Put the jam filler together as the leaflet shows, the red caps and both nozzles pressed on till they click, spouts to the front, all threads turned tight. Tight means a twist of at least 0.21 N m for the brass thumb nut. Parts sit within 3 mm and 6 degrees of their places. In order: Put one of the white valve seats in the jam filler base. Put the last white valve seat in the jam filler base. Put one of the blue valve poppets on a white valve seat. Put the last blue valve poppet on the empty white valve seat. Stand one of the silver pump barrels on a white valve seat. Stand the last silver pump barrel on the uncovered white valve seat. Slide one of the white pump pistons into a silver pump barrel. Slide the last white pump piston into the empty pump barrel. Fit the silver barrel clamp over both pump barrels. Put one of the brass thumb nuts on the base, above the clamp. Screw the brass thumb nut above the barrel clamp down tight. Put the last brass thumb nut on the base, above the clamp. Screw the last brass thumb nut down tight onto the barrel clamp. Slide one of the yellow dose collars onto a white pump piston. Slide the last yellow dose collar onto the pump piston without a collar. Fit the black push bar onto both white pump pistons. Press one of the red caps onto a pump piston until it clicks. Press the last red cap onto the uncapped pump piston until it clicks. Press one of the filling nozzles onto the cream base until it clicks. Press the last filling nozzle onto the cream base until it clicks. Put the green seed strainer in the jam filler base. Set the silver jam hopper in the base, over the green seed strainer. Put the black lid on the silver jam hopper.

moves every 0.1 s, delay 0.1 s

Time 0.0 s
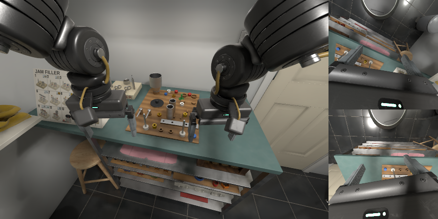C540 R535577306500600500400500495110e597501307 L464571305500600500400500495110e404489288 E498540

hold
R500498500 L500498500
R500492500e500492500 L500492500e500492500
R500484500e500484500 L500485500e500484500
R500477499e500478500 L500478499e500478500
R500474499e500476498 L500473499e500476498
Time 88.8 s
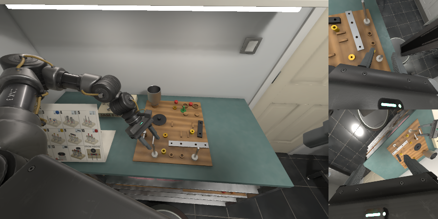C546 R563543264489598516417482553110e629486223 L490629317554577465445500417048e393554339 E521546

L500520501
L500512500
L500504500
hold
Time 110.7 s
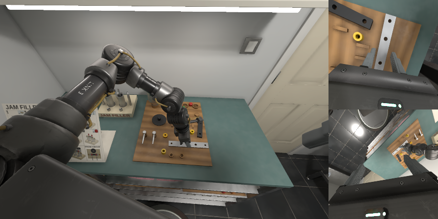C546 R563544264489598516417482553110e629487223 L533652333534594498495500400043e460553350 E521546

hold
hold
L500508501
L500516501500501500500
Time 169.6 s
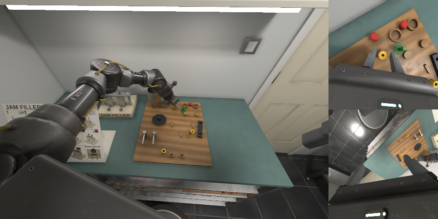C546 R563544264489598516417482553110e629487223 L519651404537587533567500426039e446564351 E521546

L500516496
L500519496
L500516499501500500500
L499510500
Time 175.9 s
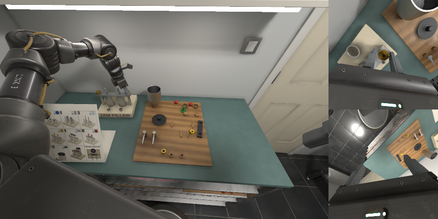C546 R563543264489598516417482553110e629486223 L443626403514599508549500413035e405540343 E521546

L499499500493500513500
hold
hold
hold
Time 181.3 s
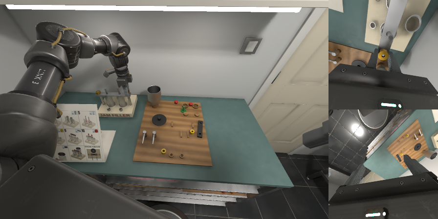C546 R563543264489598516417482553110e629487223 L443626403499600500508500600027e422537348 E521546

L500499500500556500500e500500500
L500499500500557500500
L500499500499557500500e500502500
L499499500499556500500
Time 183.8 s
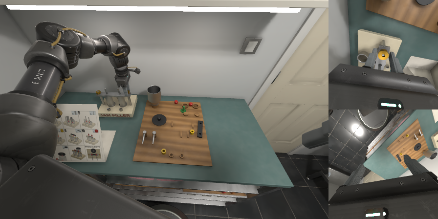C546 R563544264489598516417482553110e629487223 L443626403499600500501500400035e421537348 E521546

L499500500500446500500
L499501500500444500500
L500500500500445500500e500507501
L500500499500444500500e499502500
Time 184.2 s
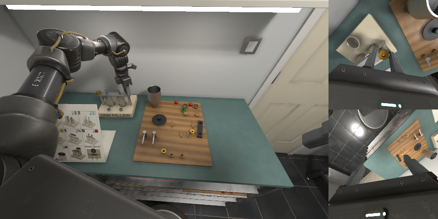C546 R563543264489598516417482553110e629487223 L443626403500600500568500427035e421541348 E521546

L500499500500444500500e501498500
L500499500500444500500
L501500500501444501500e500501500
L500500500501444501500e500499500
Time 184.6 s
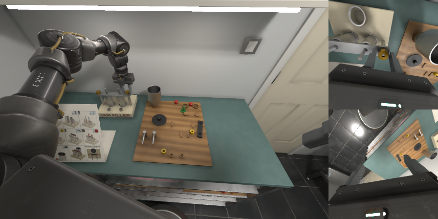C546 R563543264489598516417482553110e629487223 L443626403500600499600500497035e421542349 E521546

L500500500500444500500
L500500500500444500500e501499500
L500500499500444500500
L500499499500444500500e500499500
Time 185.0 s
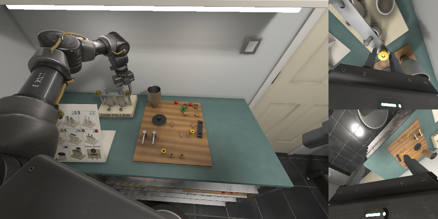C546 R563543264489598516417482553110e629487223 L443626403500600500564501577035e421542349 E521546

L500500500500445500500e501499500
L500500500500444500500
L500500500500444501500e501500500
L499500500500443501500e501499500
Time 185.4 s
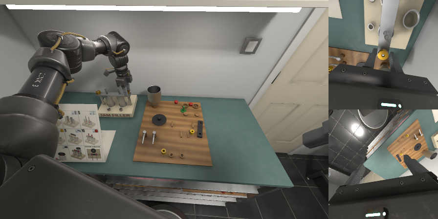C546 R563543264489598516417482553110e629487223 L443626403500600500500500600035e421542349 E521546

L500500500500444500500e501498500
L500500500501444500500e500498500
L500499499501444500500
L500499500500445500500e500500500
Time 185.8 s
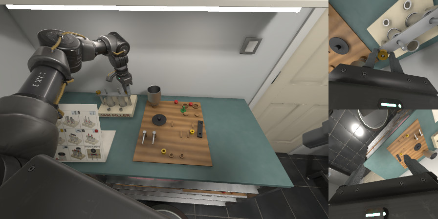C546 R563543264489598516417482553110e629487223 L443626403499600500428500570035e421542349 E521546

L500500500500444500500e501500500
L500500500500444500500e501499500
L500500499500444500500
L500500500500447500500
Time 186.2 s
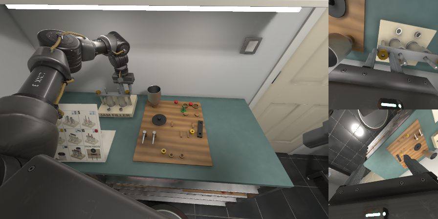C546 R563543264489598516417482553110e629486223 L443626403500600500400500498035e421541349 E521546

L500500500500466500500
hold
hold
hold
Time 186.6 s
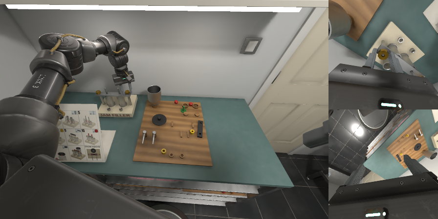C546 R563543264489598516417482553110e629486223 L443626403500600499409499459035e421544349 E521546

L500500499500500500482
hold
L500500500
hold
hold
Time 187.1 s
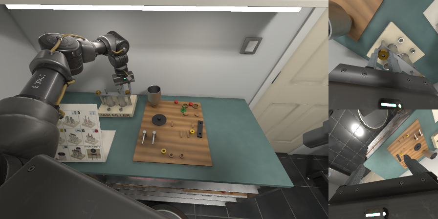C546 R563543264489598516417482553110e629486223 L443626403500600499409500459027e420544349 E521546

hold
L500500500500512500500
L500500500500533500500e500492499
L500500500500550500500
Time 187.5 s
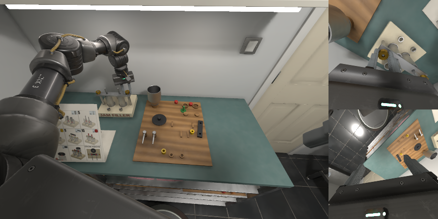C546 R563543264489598516417482553110e629487223 L443626403500600499405500470027e420544349 E521546

L500500500500555500500
L500500500500556500500
L500500500500556500500e503489499
L500500500500556500500
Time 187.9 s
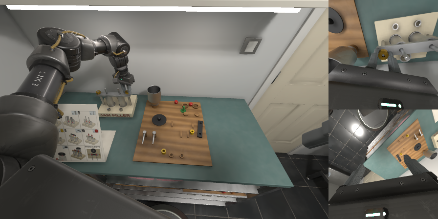C546 R563543264489598516417482553110e629487223 L443626403500600500416500555027e421539348 E521546

L500500500500556500500
L499499500499555500500e501499500
L500499500499556500500
L500499500500556500500e499501500
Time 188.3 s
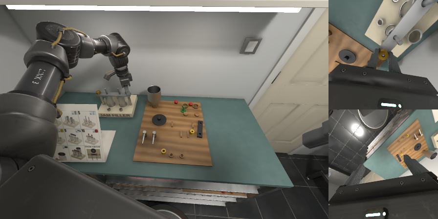C546 R563543264489598516417482553110e629487223 L443626403500600500470500595027e422537348 E521546

L500499500500557500500e499502500
L500499500499556500500
L500499500500556500500e501498500
L500499500500555500500e500500500
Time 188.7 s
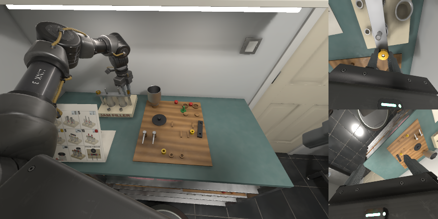C546 R563543264489598516417482553110e629487223 L443626403500600500548501588027e422537348 E521546

L500499500500557500500e501502501
L500499500500556500500
L500499500500556500500e500500500
L500499500500557500500e499501500
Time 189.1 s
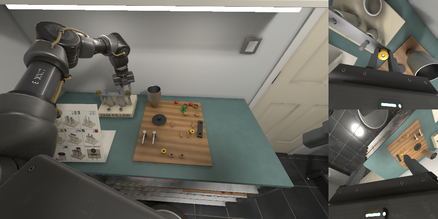C546 R563543264489598516417482553110e629487223 L443626403500600500596500527027e422537348 E521546

L500499500499556500500
L500499500499556500500e501500500
L500499500500556500500e498503500
L500499500500556500500
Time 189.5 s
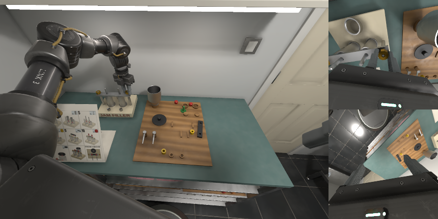C546 R563543264489598516417482553110e629487223 L443626403499600500586500449027e422537348 E521546

L500499500500556500500e500500500
L500499500500557500500
L500499500499556500500e500501500
L500499500499544500500
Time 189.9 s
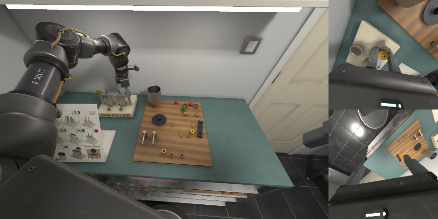C546 R563543264489598516417482553110e629487223 L443626403499600500524500403027e422537348 E521546

L500499500499523500500
hold
hold
hold
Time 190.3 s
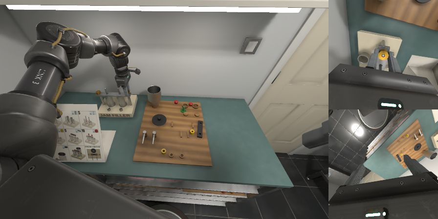C546 R563543264489598516417482553110e629487223 L443626403499600500494500400027e422537348 E521546

L500499500500500500510
L500499500500500500509
hold
hold
hold
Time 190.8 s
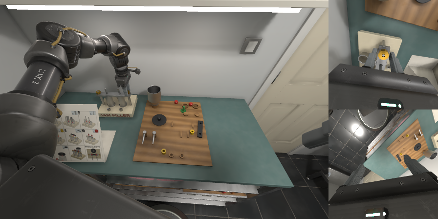C546 R563543264489598516417482553110e629487223 L443626403499600500494500400036e422537348 E521546

hold
L499500499500488500500
L499500499500466500500
L500500500500450500500
L500500500500445500500
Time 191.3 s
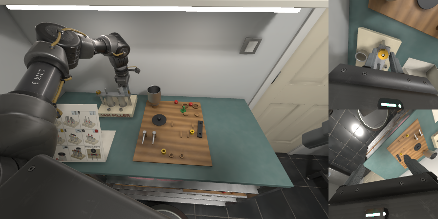C546 R563543264489598516417482553110e629487223 L443626403499600500515500401036e421538348 E521546

L500500500500444500500
L500500500500443500500e499503500
L500500499500444500500
L500499500501444501500e500500500
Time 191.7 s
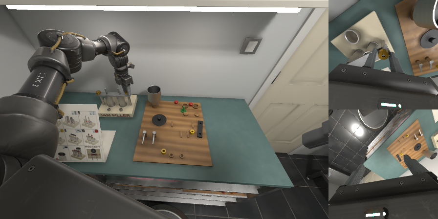C546 R563543264489598516417482553110e629487223 L443626403500600499586500449036e421541348 E521546

L500500500500444501500e501500500
L501500500500444500500
L500500500500444500500e498499499
L499500500500444500500
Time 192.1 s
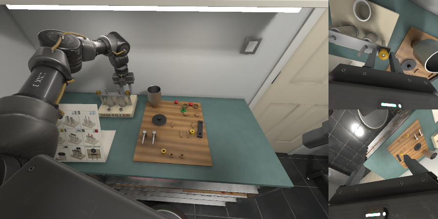C546 R563543264489598516417482553110e629487223 L443626403500600499599501517036e421542349 E521546

L500499500500444500500e501498500
L500500500500445501500e500497499
L501499499500444501500
L501500500500444500500e500500500
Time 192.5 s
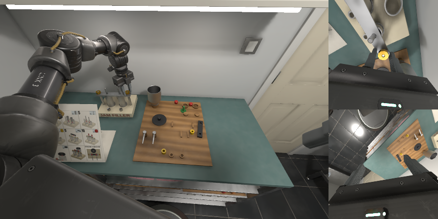C546 R563543264489598516417482553110e629487223 L443626403500600499557501582036e421541349 E521546

L500500500501443500500
L499500500501444500500e499499500
L499500499500444500500e500499500
L500500499500444500500e501498500
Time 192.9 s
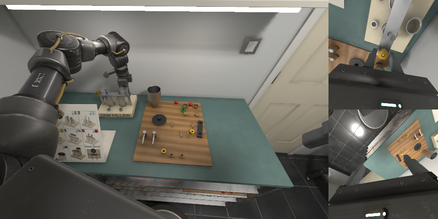C546 R563543264489598516417482553110e629487223 L443626403500600500481500598036e420542348 E521546

L501500500500444500500e501499500
L500500500500444500500
L500499500500443500500e500500500
L499500500500444500500e501498500
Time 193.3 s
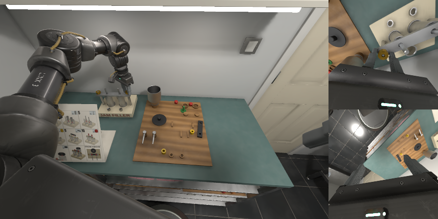C546 R563543264489598516417482553110e629487223 L443626403500600500416500555036e420542349 E521546

L500500500500444500500
L500500500500444500500e498505500
L500500500500456500500
L500500500500477501500
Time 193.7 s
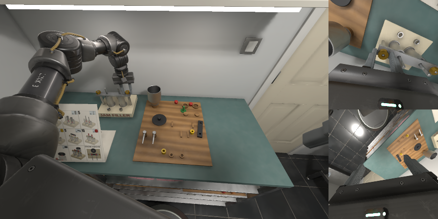C546 R563543264489598516417482553110e629487223 L443626403500600500403500478036e420543349 E521546

hold
L500499499500500500500
hold
hold
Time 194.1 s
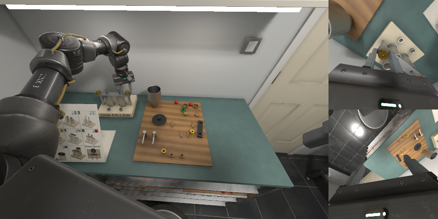C546 R563543264489598516417482553110e629487223 L443626403499600499409499458036e421543349 E521546

L500500500500500500482
hold
hold
hold
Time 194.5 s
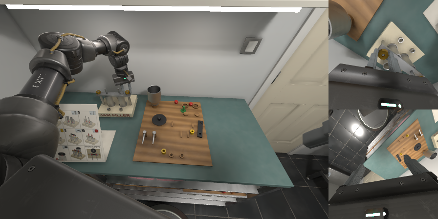C546 R563543264489598516417482553110e629487223 L443626403500600500409499458028e421543349 E521546

L500500500500504500500
L500500500500523500500
L500500500500543500500
L500500500500553500500e501491499
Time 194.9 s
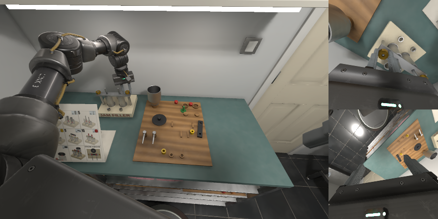C546 R563543264489598516417482553110e629487223 L443626403500600500405499470027e421543349 E521546

L500500500500555500500
L500500500500556500500
L500500500499556500500
L499500500499556500500
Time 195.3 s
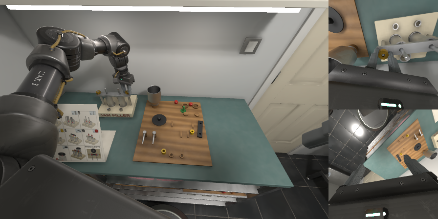C546 R563543264489598516417482553110e629487223 L443626403500600500416500554027e421539348 E521546

L499500500500556500500
L499500500500556500500e499498499
L499500500500557500500e499502500
L499500500500555500500
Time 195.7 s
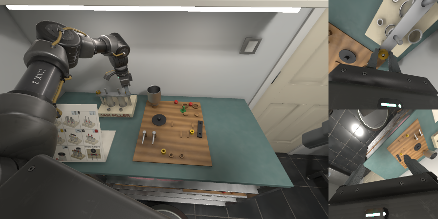C546 R563543264489598516417482553110e629487223 L443626403500600500471500596027e422537348 E521546

L500500500500556500500e500499500
L500500500500557500500e499501500
L500500500499556500500e500502500
L500500499499556500500
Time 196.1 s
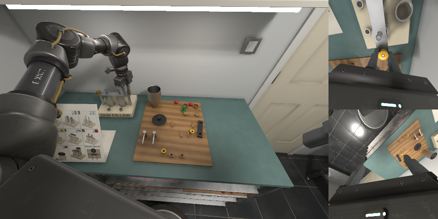C546 R563543264489598516417482553110e629487223 L443626403500600500548500588027e422537348 E521546

L500500499500556500500e501501501
L500500499500556500500
L500500499499556500500e500501500
L500500499499557500500e500502500
